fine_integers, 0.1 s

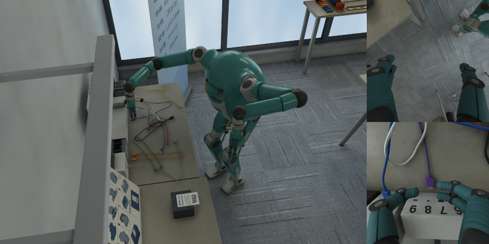R 572 -359 800, 3 -4 -100, 38 93 -2, 31, tips 0 -25 130, 12 24 131, -12 24 131. L 332 422 995, 1 1 -100, -86 -51 -1, 126, tips 0 75 145, 12 -74 147, -12 -74 147. Base. Camera 1191 1276 2312, -39 -62 -69, -82 57 -5
57223,-35916,79958,5923,30446,-457,3095,0,-2454,12951,1151,2350,13055,-1152,2351,13059,33168,42239,99485,-27185,15542,-69,12610,0,7514,14545,1152,-7405,14655,-1151,-7405,14655,0,0,0

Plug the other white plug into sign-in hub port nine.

57299,-35730,79638,5877,30415,-458,3082,0,-2429,12981,1151,2361,13047,-1152,2385,13051,33143,42259,99479,-27187,15541,-82,12610,0,7513,14545,1151,-7406,14654,-1152,-7406,14654,11,-6,3
